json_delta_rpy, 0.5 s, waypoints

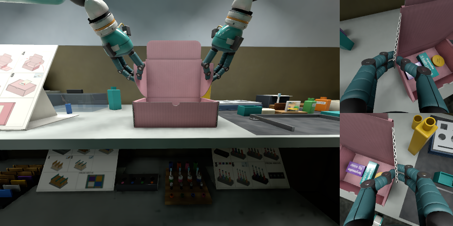R 612 -145 159, 52 22 -82, 38 -92 0, 0, tips 0 -7 144, 12 7 146, -12 7 146. L 610 118 158, 67 -28 -69, -39 -92 -1, 0, tips 0 6 144, 12 -7 146, -12 -8 146. Base. Head 0 12. Camera 182 0 111, 98 0 -20, 0 -100 0

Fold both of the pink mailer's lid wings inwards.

{"right": {"position": {"x": -13.7, "y": 28.4, "z": -7.1}, "rotation": {"roll": 4.0, "pitch": -6.1, "yaw": -31.6}, "thumb": {"thumb_x": 0.0, "thumb_y": 20.6, "thumb_z": -12.4}, "index": {"index_x": 0.0, "index_y": -18.0, "index_z": -9.2}, "middle": {"middle_x": 0.0, "middle_y": -18.2, "middle_z": -8.8}}, "left": {"position": {"x": -11.9, "y": -29.3, "z": -6.7}, "rotation": {"roll": -4.1, "pitch": -6.7, "yaw": 31.6}, "thumb": {"thumb_x": 0.0, "thumb_y": -21.9, "thumb_z": -13.0}, "index": {"index_x": 0.0, "index_y": 18.5, "index_z": -9.5}, "middle": {"middle_x": 0.0, "middle_y": 18.9, "middle_z": -9.0}}, "base": {"forward": 0.0, "left": -0.1, "turn_left": 0.0}, "head": {"pan": 0.2, "tilt": 0.0}}
